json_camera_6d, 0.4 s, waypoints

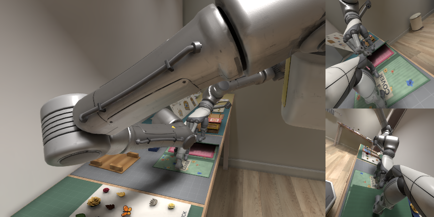R 143 137 863, -8 100 2, -72 -5 -70, 12, tips 16 31 122, 18 71 124, 7 47 80, -11 44 72. L 80 213 802, 5 96 28, -39 28 -88, 24, tips 15 -23 122, 17 -79 123, 7 -47 80, -11 -44 71. Camera 426, -4 -96 -27
{"right": {"position": [0.143, 0.137, 0.863], "rotation": [0.692, 0.069, -0.719, -0.717, -0.050, -0.695], "gripper": 0.012, "thumb": [0.016, 0.031, 0.122], "index": [0.018, 0.071, 0.124], "middle": [0.007, 0.047, 0.080], "ring": [-0.011, 0.044, 0.072]}, "left": {"position": [0.080, 0.213, 0.802], "rotation": [0.921, 0.067, -0.385, -0.388, 0.278, -0.879], "gripper": 0.024, "thumb": [0.015, -0.023, 0.122], "index": [0.017, -0.079, 0.123], "middle": [0.007, -0.047, 0.080], "ring": [-0.011, -0.044, 0.071]}}

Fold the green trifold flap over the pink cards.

{"right": {"position": [0.140, 0.166, 0.863], "rotation": [0.449, 0.055, -0.892, -0.884, -0.122, -0.452], "gripper": 0.011, "thumb": [0.016, 0.032, 0.122], "index": [0.018, 0.071, 0.124], "middle": [0.007, 0.047, 0.079], "ring": [-0.011, 0.044, 0.071]}, "left": {"position": [0.080, 0.218, 0.803], "rotation": [0.921, 0.067, -0.384, -0.387, 0.277, -0.879], "gripper": 0.024, "thumb": [0.015, -0.024, 0.123], "index": [0.017, -0.080, 0.124], "middle": [0.007, -0.047, 0.080], "ring": [-0.011, -0.043, 0.072]}}
